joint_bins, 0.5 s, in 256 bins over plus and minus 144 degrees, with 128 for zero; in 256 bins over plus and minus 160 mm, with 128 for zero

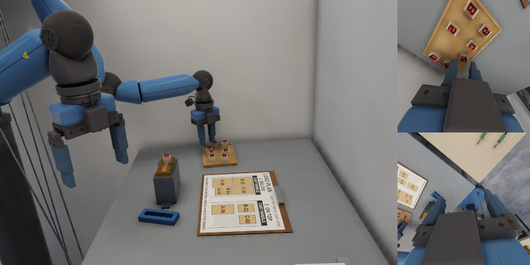R joints -21 50 62 0 -111 21, 650 1 293, 0 0 -100, 0 -100 0, 94. L joints 56 16 76 0 -93 -72, 336 592 57, 0 0 -100, -28 -96 0, 30. Torso joints 817. Base. Camera 1179 -246 557, -68 64 -36, 71 70 -9

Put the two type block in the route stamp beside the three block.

128 128 128 128 128 128 255 128 128 125 128 131 129 81 128 128 128 128
